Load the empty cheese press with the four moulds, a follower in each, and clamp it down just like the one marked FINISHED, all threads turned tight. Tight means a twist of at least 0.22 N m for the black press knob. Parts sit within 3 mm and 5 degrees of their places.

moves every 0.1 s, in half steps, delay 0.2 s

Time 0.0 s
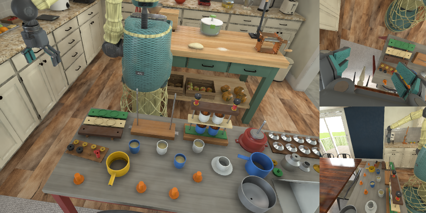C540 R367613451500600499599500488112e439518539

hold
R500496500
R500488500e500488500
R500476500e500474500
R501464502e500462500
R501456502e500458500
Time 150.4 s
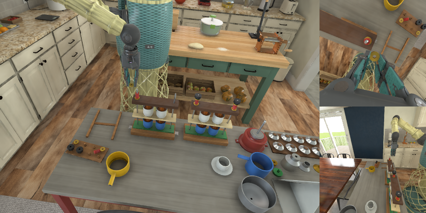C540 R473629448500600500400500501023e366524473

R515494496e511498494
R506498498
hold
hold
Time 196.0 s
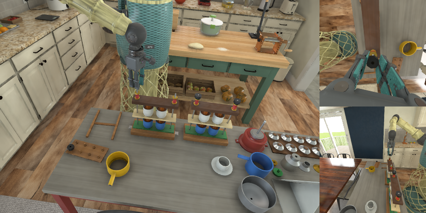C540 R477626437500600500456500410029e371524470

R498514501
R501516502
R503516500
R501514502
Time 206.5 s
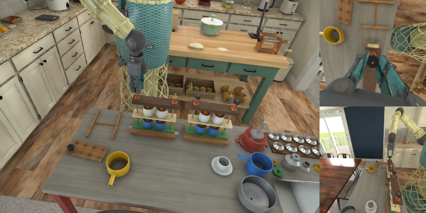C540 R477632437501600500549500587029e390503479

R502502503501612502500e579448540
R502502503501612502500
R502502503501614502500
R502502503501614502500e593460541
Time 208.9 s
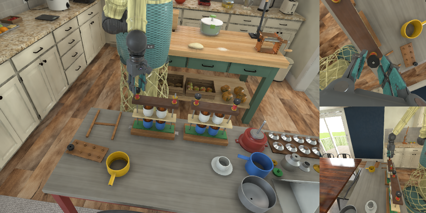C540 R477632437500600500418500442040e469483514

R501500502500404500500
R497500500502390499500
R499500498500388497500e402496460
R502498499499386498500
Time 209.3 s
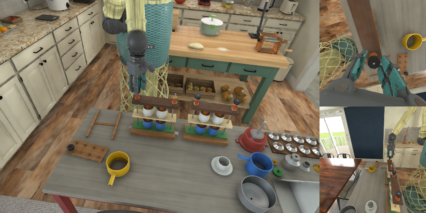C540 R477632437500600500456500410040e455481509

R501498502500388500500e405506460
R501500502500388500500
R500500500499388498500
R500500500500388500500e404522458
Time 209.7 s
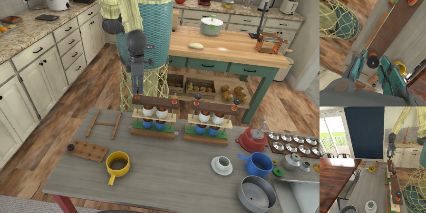C540 R477632437500600500537500407040e435482500

R500500500500388500500
R500500500500388500500
R500500500500390500500e410540456
R500500500500390500500
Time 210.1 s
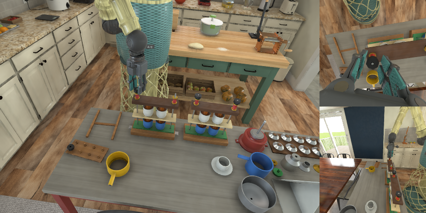C540 R477632437500600500594500466040e415488491

R500500500502388499500
R500500500502388499500e418554457
R500500500500388500500
R501500502499388498500e430558463
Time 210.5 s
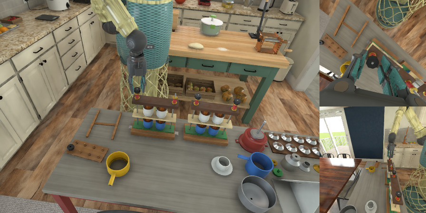C540 R477632437500600500588500547040e396498482

R503500500499388498500
R500500500500388500500e443560466
R500500500500388500500
R501500502500388500500e452556471
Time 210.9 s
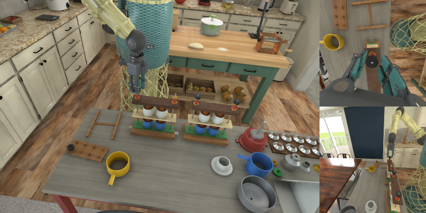C540 R477632437500600500525500597040e383510475

R501500502500388500500
R500500500500386500500e463552476
R502500499499388498500
R503500500499390498500e471548482
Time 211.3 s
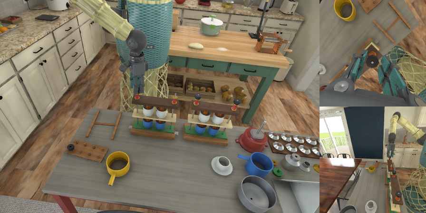C540 R477632437500600500454500589040e376519470

R501500502500392500500
R500500500500394500500e478542484
R500500500500394500500
R500502500500392500500e483538485
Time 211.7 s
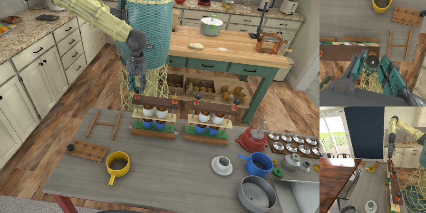C540 R477632437500600500403500526040e370529466

R501500502500400500500
R501500502500438500500
R501500502500476500500
R501500502
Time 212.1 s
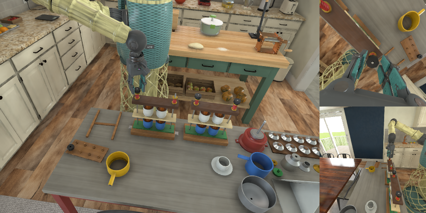C540 R477632437500600500416500446040e366537463

hold
R500500500500502500482
hold
hold
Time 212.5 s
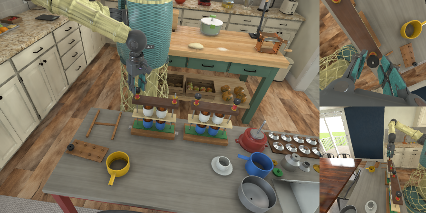C540 R477632437500600500419500442040e366537463

hold
R500498500500506500500
R501498502500544500500e504492502
R501498502500584500500
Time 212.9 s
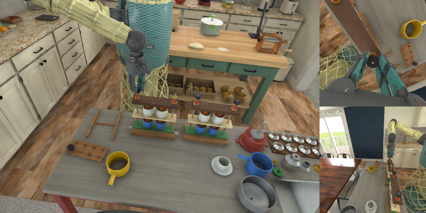C540 R477633437500600500418500443029e366537463

R501498502500604500500e513466513
R501500502500608500500
R500500500501608502500e521462514
R500498500501608502500
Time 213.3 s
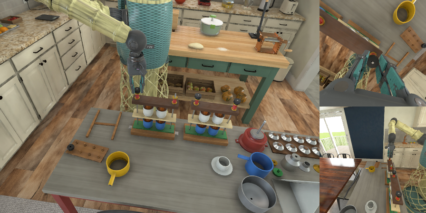C540 R477633437500600500400500490029e368533465

R500500500500608500500e525458519
R501500502501610502500
R501500502501612502500e533452520
R501500502501614502500
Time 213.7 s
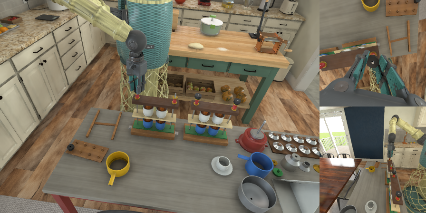C540 R477633437501600500431500572029e374522469

R501500502501614502500e541448524
R501500502501612502500
R501500502501612502500e552444528
R501500502501614502500
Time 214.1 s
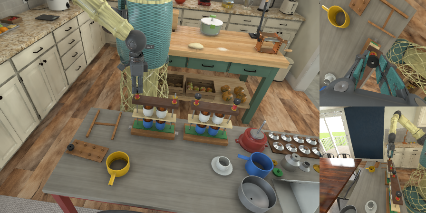C540 R477633437501600500507500600029e383511475

R501500502501614502500e564444533
R501500502503612500500
R502500503503612500504
R502500503501612502500e585448540
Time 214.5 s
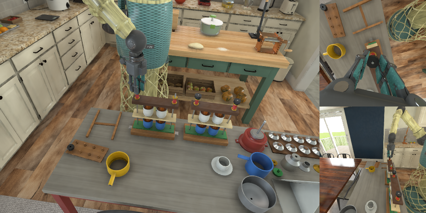C540 R477633437501600499579500561029e395499482

R502500503501612502500
R502500503501614502500
R502500503501614502500e595462543
R502500503502612503500
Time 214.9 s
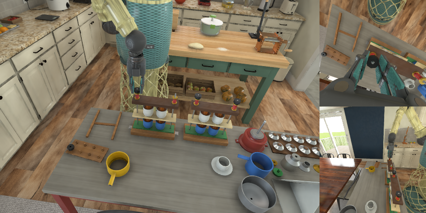C540 R477633437501600500598499482029e414488491

R502500503502612503500
R502500503502612503500e598478540
R502500503502612503500
R502500503501612502500e595490537
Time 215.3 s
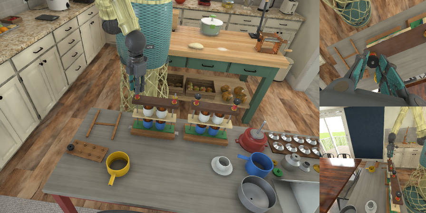C540 R477633437501600500552499415029e433482500

R502502503501612502500
R502502503502612503500e598500538
R502502503502612503500
R502502503502610503500e598510535
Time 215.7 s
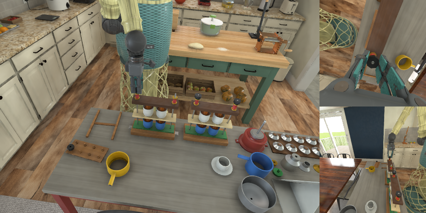C540 R477633437501600499472500404029e452481508

R502502503501578502500
R502502503501534502500
hold
hold
